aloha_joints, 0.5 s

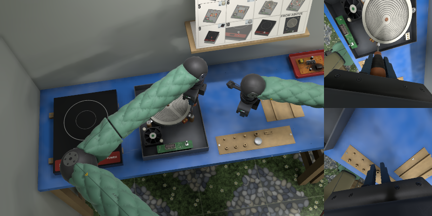R joints 54 41 -68 116 -116 99 20, 656 -122 118, 0 0 -100, 74 -67 0, 14. L joints 70 36 -76 108 75 -97 121, 730 77 207, 0 0 -100, 79 -61 0, 29. Torso joints 767. Base. Camera 105 317 1415, 46 -8 -89, -26 -96 -5
[1.228, 0.621, -1.322, 1.877, 1.310, -1.692, 2.115, 0.26, 0.942, 0.708, -1.184, 2.021, -2.020, 1.722, 0.345, 0.13, 0.767, 0.000, 0.000, 0.000]

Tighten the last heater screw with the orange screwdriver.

[1.195, 0.613, -1.300, 1.872, 1.280, -1.706, 2.533, 0.00, 0.941, 0.707, -1.185, 2.019, -2.022, 1.720, 0.344, 0.13, 0.768, 0.000, 0.000, 0.000]
